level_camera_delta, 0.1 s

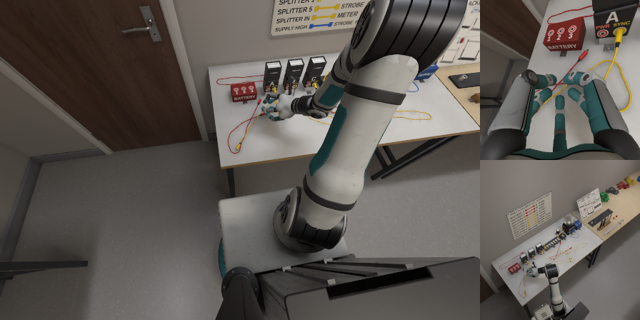R 124 674 597, -59 61 53, 47 79 -39, 30, tips 0 -23 147, 22 -7 147, 13 18 146, -14 19 147, -21 -7 146. Base. Camera 1539, 0 90 45, 100 0 0

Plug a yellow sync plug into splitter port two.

R477506476497472485501t500500500i500500500m500500500r500500500l500500500 B500500500
